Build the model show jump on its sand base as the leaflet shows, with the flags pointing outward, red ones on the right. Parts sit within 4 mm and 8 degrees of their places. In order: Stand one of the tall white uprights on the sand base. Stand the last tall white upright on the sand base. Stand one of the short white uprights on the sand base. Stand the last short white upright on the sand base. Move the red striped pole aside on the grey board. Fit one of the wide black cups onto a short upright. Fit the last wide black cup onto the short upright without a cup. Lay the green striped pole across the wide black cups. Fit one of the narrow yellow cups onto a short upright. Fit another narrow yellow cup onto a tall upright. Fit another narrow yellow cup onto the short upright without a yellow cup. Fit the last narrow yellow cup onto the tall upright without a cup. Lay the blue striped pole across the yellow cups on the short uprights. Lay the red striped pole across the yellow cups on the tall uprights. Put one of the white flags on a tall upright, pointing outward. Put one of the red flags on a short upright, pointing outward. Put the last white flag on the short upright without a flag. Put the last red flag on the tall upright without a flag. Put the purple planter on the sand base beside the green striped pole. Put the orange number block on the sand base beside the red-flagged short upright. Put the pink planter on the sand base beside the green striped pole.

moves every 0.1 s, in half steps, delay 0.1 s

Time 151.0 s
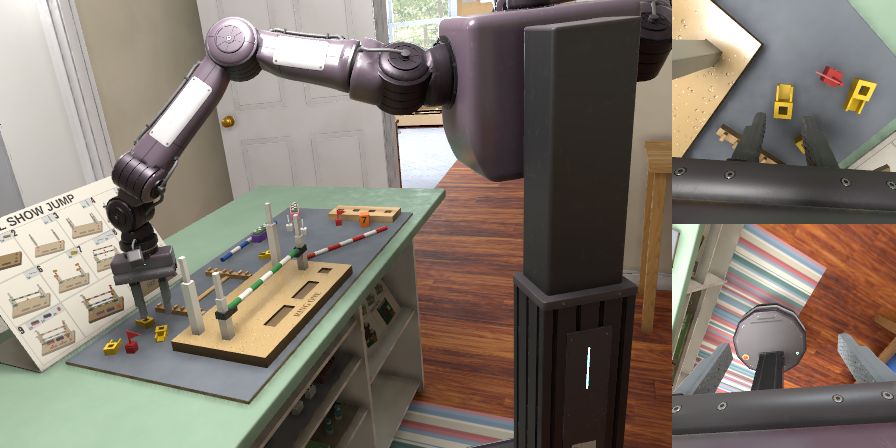C520 R599571604500600500599500514110e666494580 L395626497500600500401500483037e451508517

L497544501
L497546501
L499538502
L497524501
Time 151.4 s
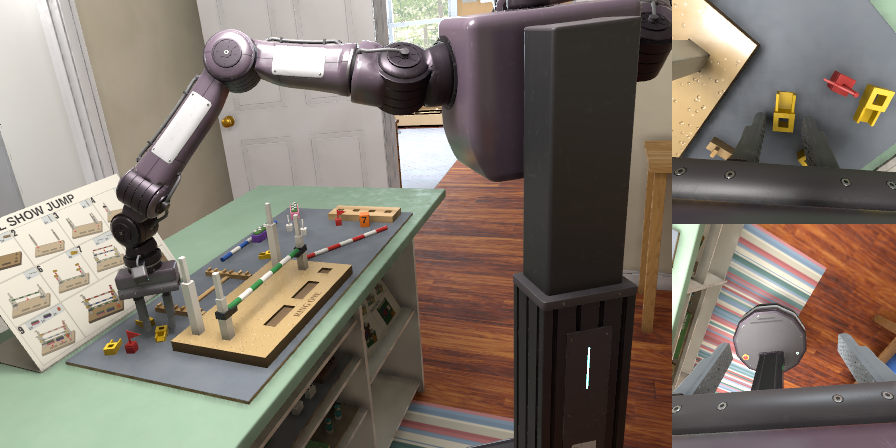C520 R599571604500600500599500515110e666494580 L395634497500600500401500483037e449513515

L497512501
hold
hold
L496506503500500500477
hold
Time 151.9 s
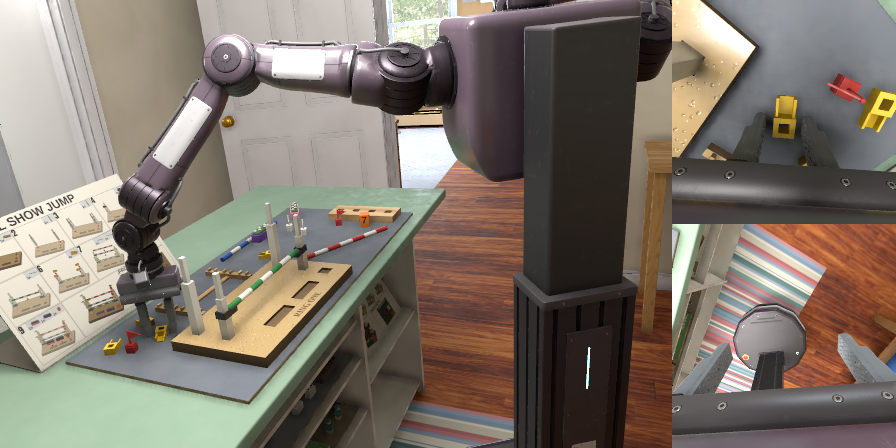C520 R599571604500600500599500514110e666494580 L395635497500600500401500483037e449514514

hold
hold
hold
hold
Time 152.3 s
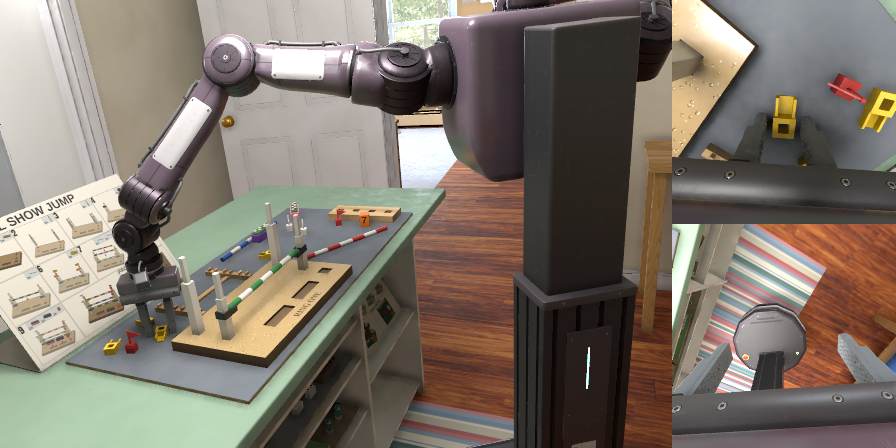C520 R599571604500600500599500514110e666494580 L395635497500600500401500483022e449514514

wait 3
L497504501500500500490
hold
hold
L498504504
hold
hold
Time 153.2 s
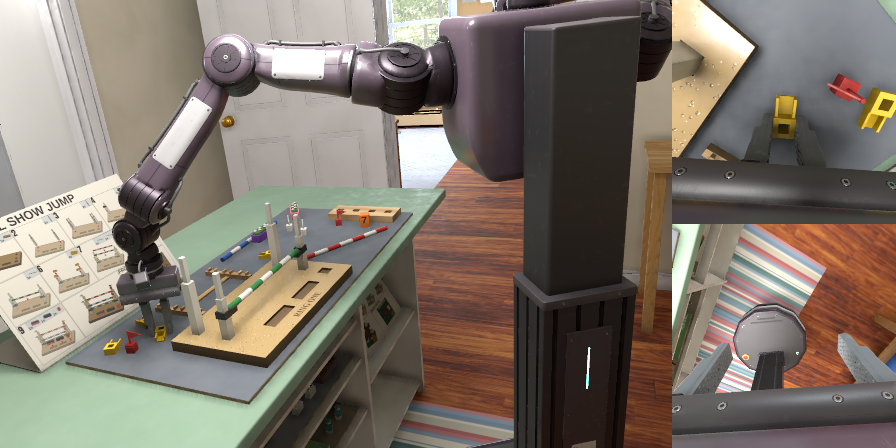C520 R599571604500600500599500514110e666494580 L395635497500600500401500483021e449514514

hold
L497484501
L500460504501502498500
L516432517501504498500
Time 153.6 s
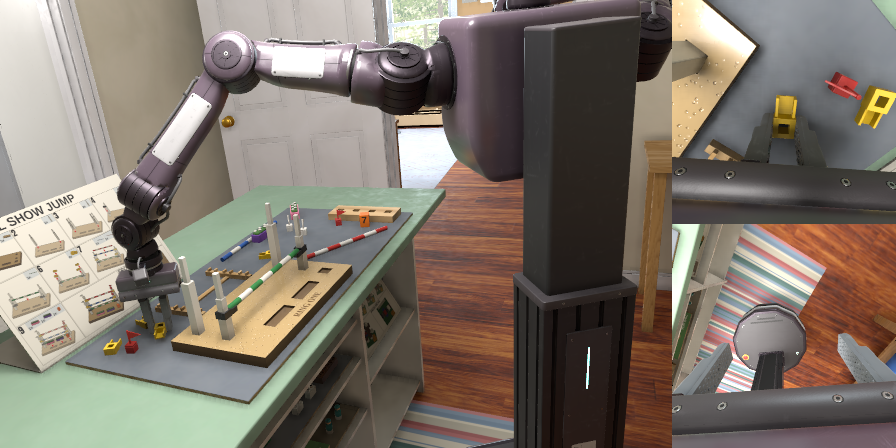C520 R599571604500600500599500514110e666494580 L395632497500600500401500483021e449513515

L534414529498508499500
L557418546498514499500
L577436561501518498500
L585450570501520498500
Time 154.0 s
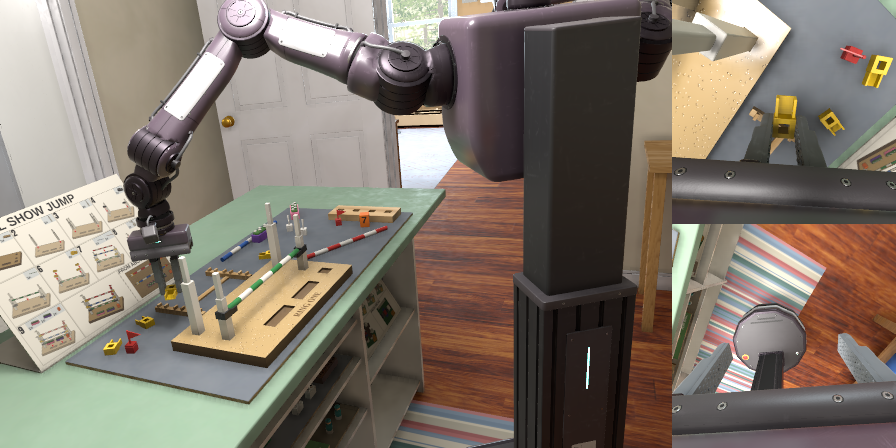C520 R599571604500600500599500514110e666494580 L407613507499600500400499493021e460494530

L589456571499522497500
L592458571499524497500
L591458572499524497500
L591458572498522499500
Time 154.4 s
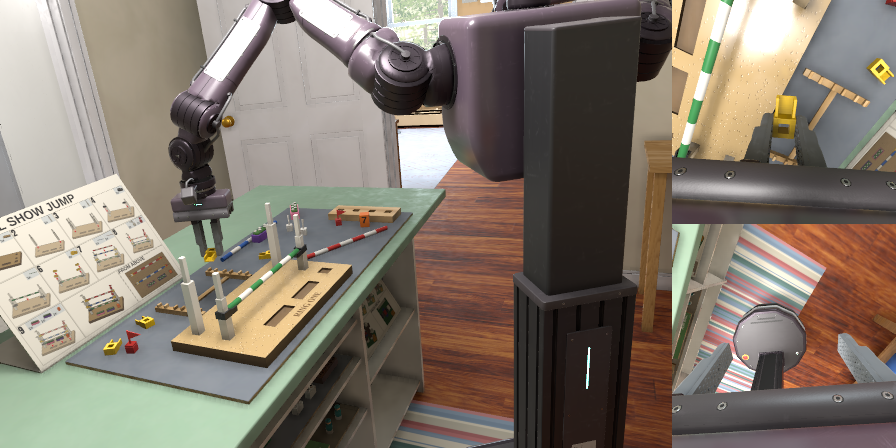C520 R599571604500600500599500514110e666494580 L427602522500600500401500510021e478482545

L593458573498522499500
L593458573501522498500
L589458571501522498500
L589458571499522497500
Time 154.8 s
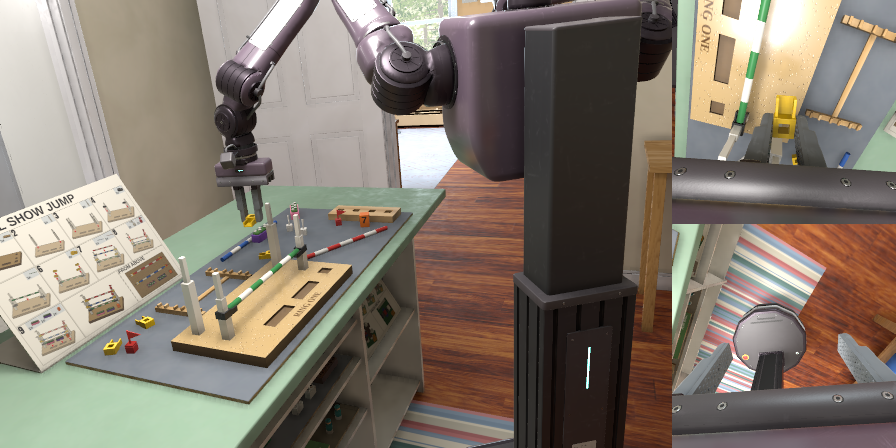C520 R599571604500600500599500514110e666494580 L448592538499600500404499527021e502473552

L589460571499522497500
L585474567499520497500e610476488
L571494558501518498500
L540520535501512498500
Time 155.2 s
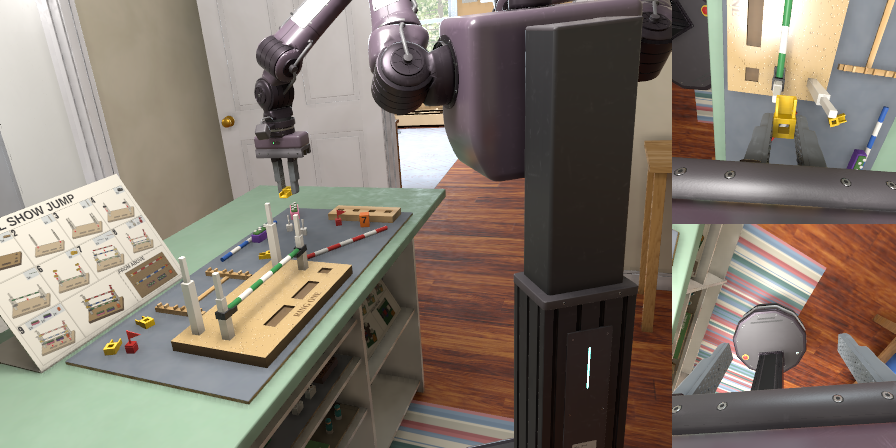C520 R599571604500600500599500514110e666494580 L466585552500600500409500541021e524468552

L510538515
L495534504
L494520503
L497510501
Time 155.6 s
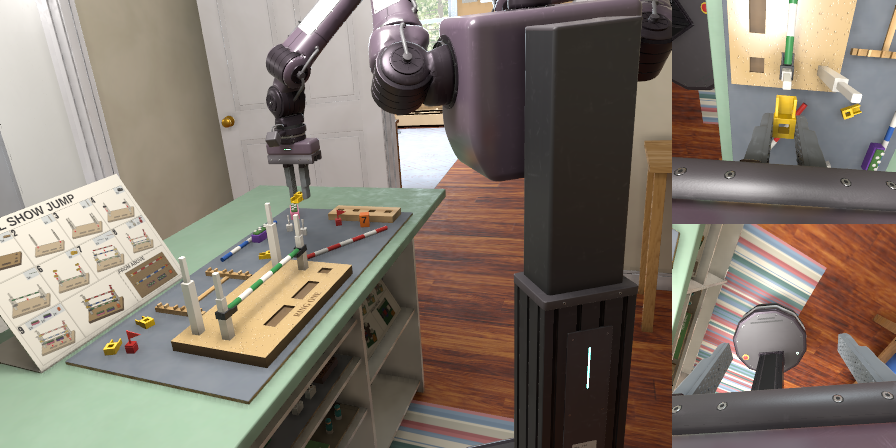C520 R598571604500600500599500515110e666494581 L468591554501600500410500543021e522471555

hold
L499504502
hold
hold
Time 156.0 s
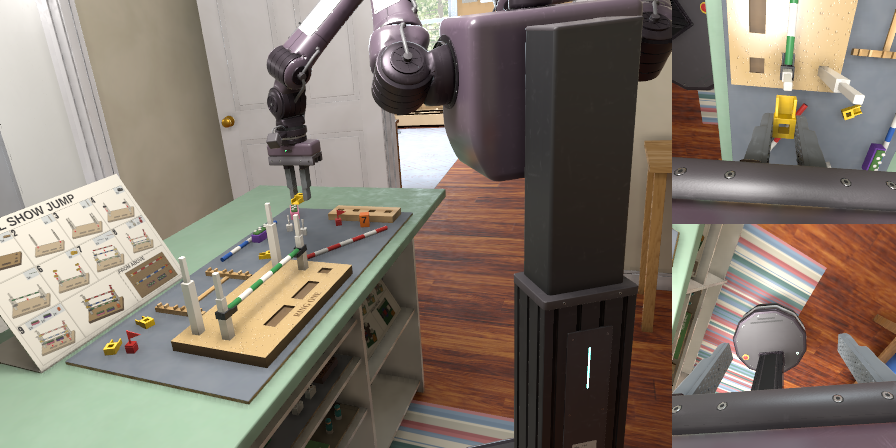C520 R599571604500600500599500514110e666494580 L468591553500600500410500543021e522471555

hold
L493506492
L490510481
L486512479
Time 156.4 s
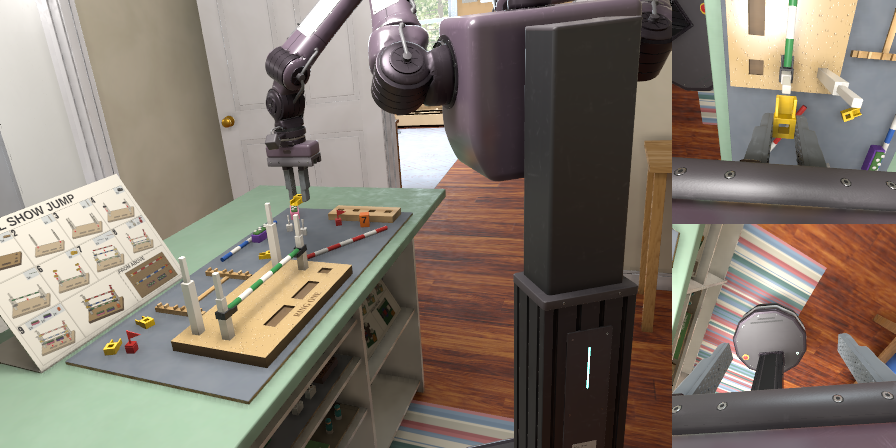C520 R599571604500600500599500514110e666494580 L467592551500600500410500543021e520471555

L486512479
L485512481
L487512482
L489512490
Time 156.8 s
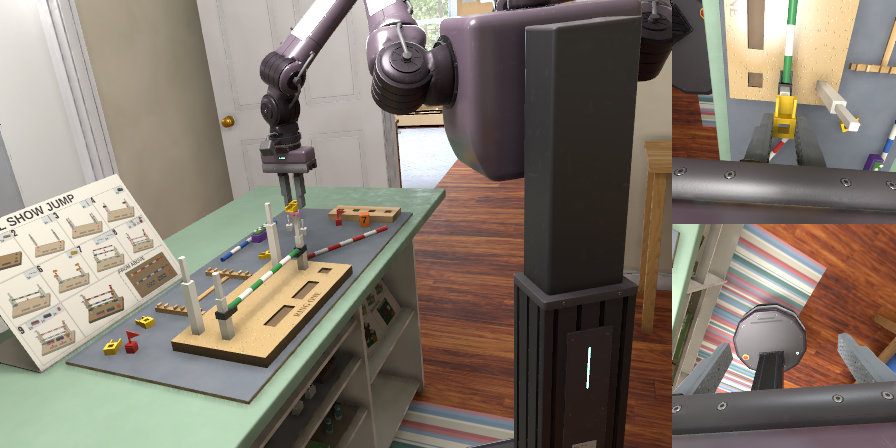C520 R599571604500600500599500515110e666494580 L464594547500600500410500543021e516473556

L495514497
L497514501
L498512504
L498510504
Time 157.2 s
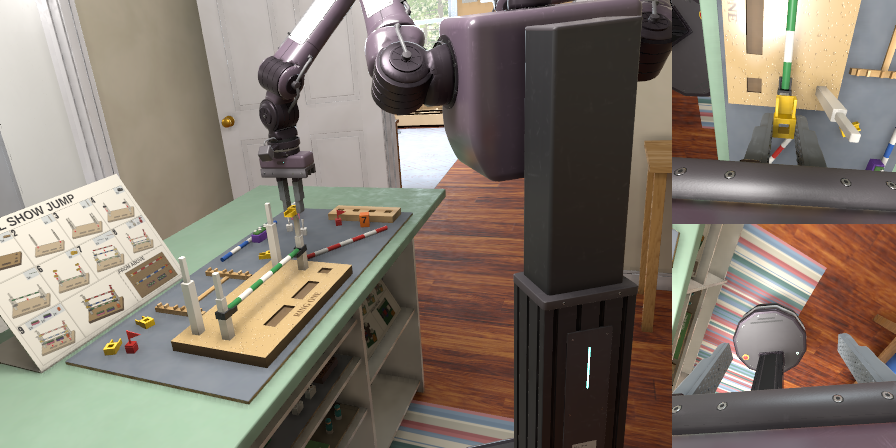C520 R599571604500600500599500514110e666494580 L464596546500600500410500543021e515473557

L497510501
L497510501
L498510504
L498510504
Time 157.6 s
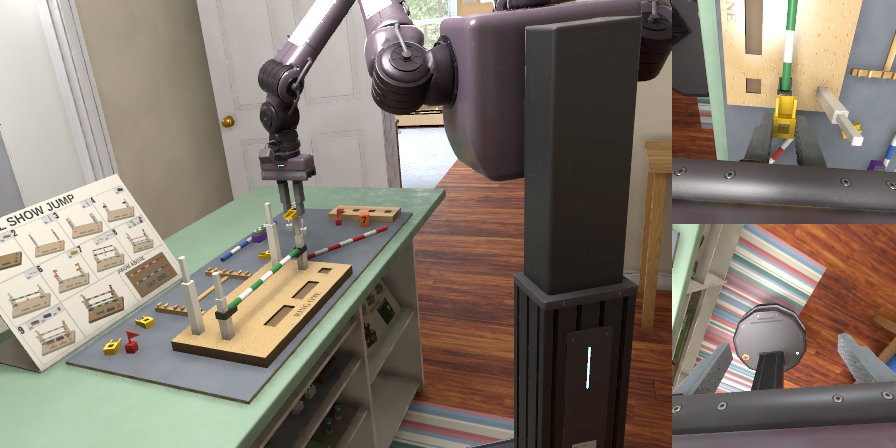C520 R599571604500600500599500514110e666494580 L464597546500600500410500543021e514474558

L497510501
hold
hold
hold
L496522503
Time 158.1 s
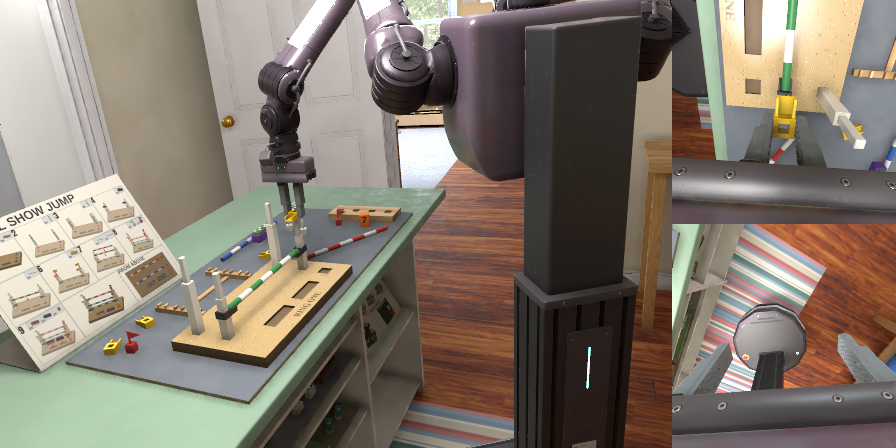C520 R599571604500600500599500514110e666494580 L464598546500600500410500543021e513475558

L496542503
L496550503
L497546501
L499534502
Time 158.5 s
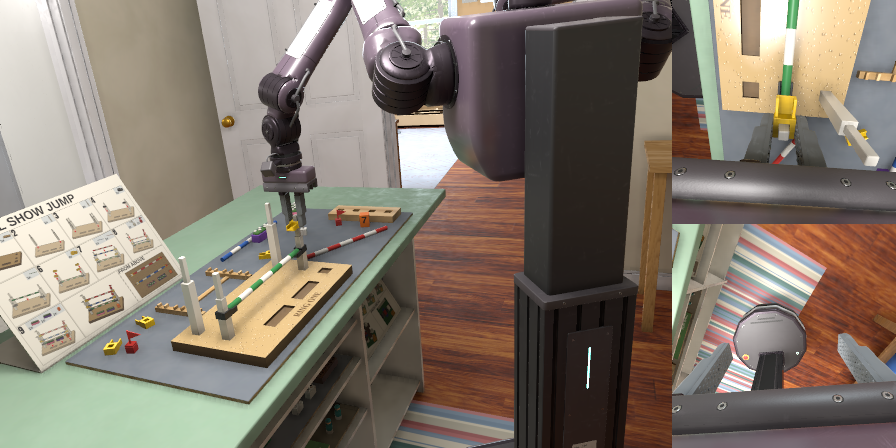C520 R599571604500600500599500514110e666494580 L464606546501600500410500543021e508481562

L499520502
L499510502
hold
hold
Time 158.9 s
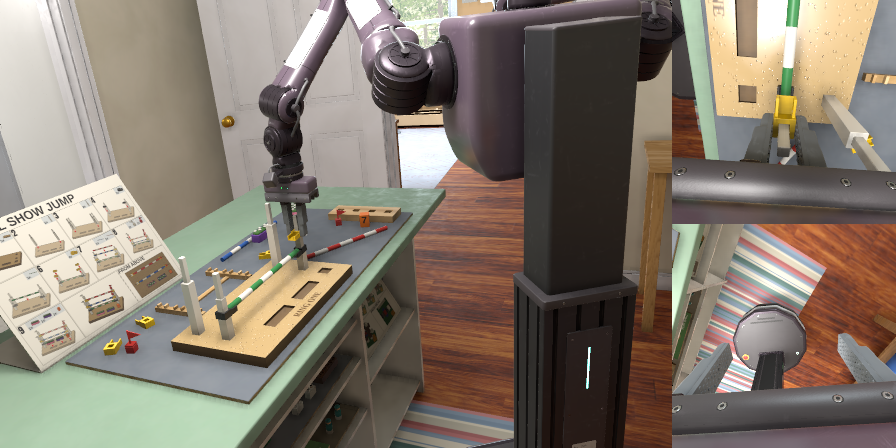C520 R599571604500600500599500514110e666494580 L464609546500600500410500543021e507482563

hold
L497504501500500500513
hold
hold
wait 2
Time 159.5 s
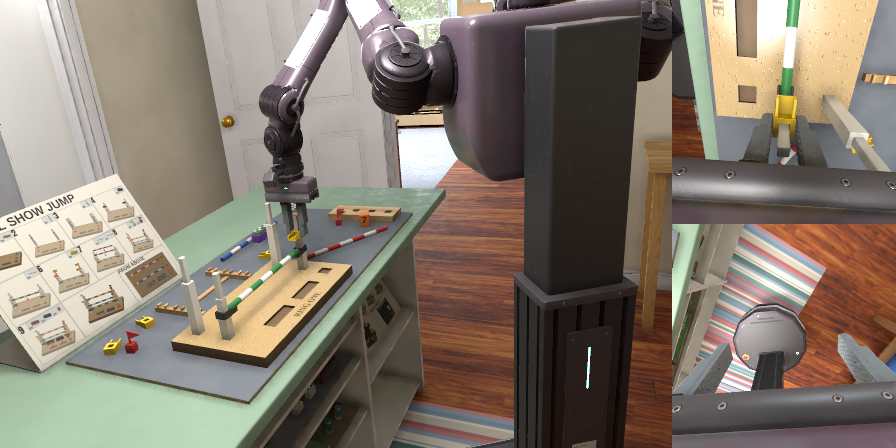C520 R599571604500600500599500514110e666494580 L464609546500600500410500543034e506482563

hold
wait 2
L496484503
L496460503500500500503e533462476
L496430507500504500500e553446464
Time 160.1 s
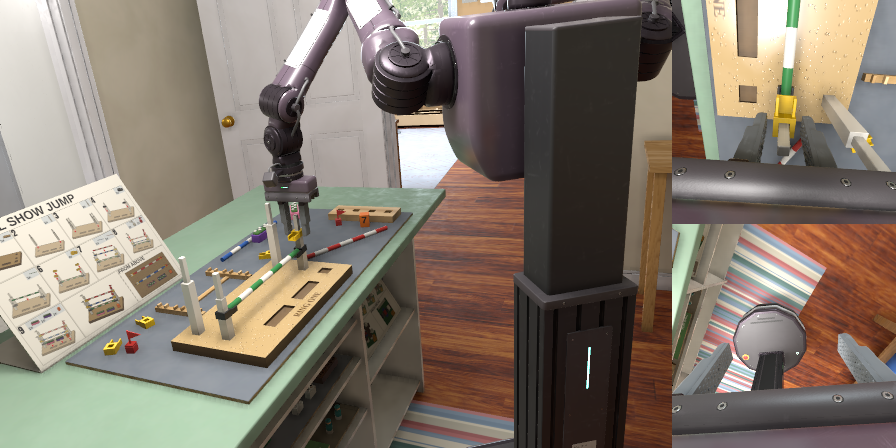C520 R599571604500600500599500514110e666494580 L464606546500600500410500543034e509479561

L490410515500512500500e567444458
L474416536498532499500
L459442562498554499500
L444494581498568499500
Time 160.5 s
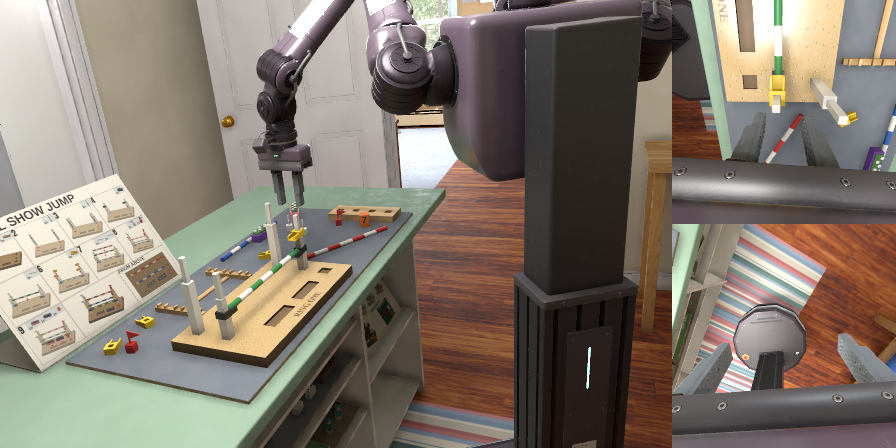C520 R599571604500600500599500514110e666494580 L461588552500600500419500558037e518472555

L438544587498572499500
L438572587500574500500
L444582586502574501500
L454584575502566501500
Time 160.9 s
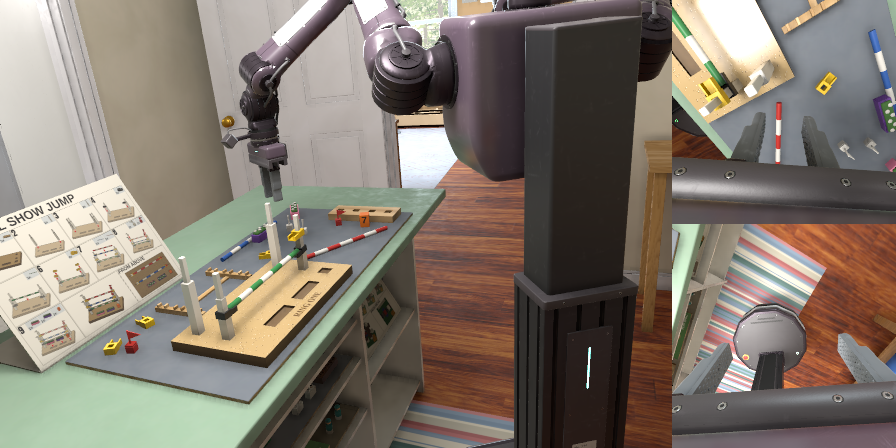C520 R599571604500600500599500515110e666494580 L448597570500600499461501592037e506485565

L460586563502554501500
L471590543502536501500
L483590525502520501500
L492576511500508500500
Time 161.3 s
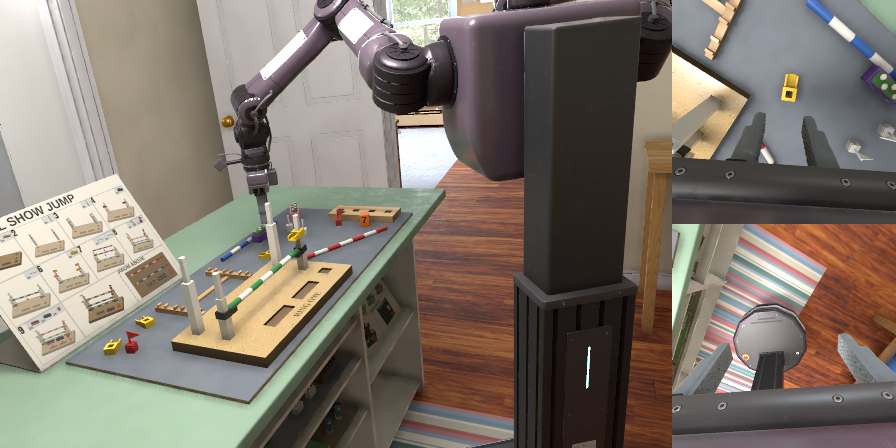C520 R599571604500600500599500514110e666494580 L441615581500600499495501600037e498502571

L495556504500502500500
L497534501
L497516501
L499508502
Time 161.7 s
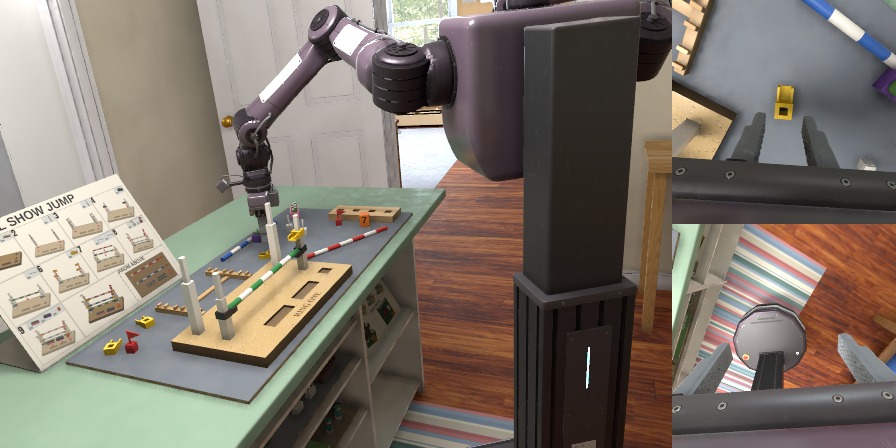C520 R599571604500600500599500514110e666494580 L440624582500600499498501600037e495507572

hold
hold
hold
L499518502
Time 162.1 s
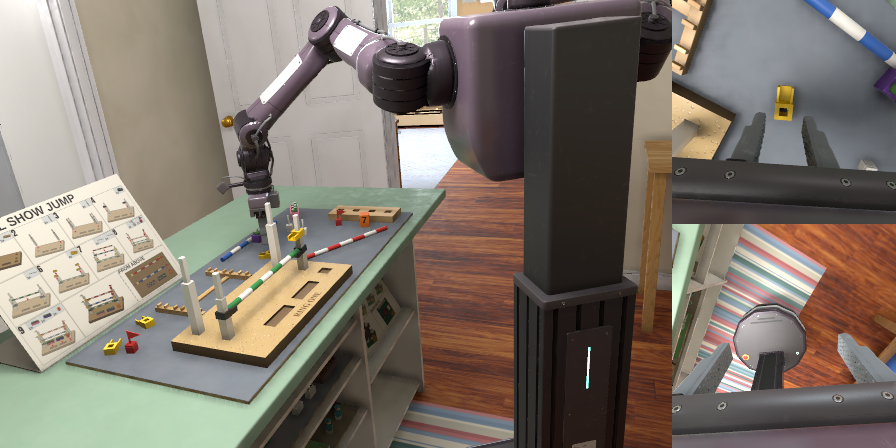C520 R599571604500600500599500514110e666494580 L440625582500600500498500600037e495507572

L499534502e511524510
L499544502e510534512
L499544502e508538511
L497536501e509532509
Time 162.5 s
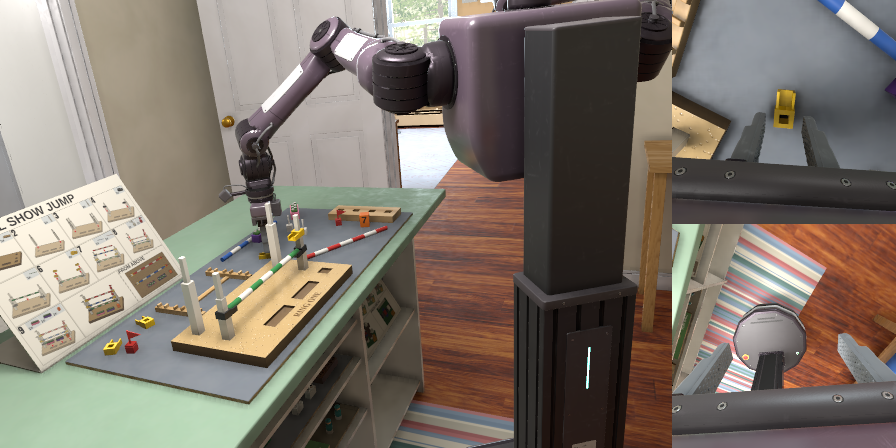C520 R599571604500600500599500514110e666494580 L441632582500600500498500600037e496515574

L497524501e508520506
L498512504
hold
hold
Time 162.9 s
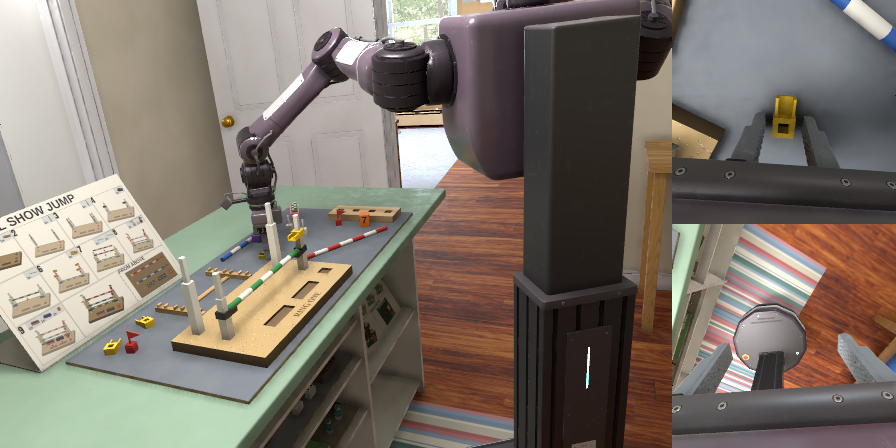C520 R599571604500600500599500514110e666494580 L441635582500600500498500600037e496518574

L497504501500500500476
hold
hold
hold
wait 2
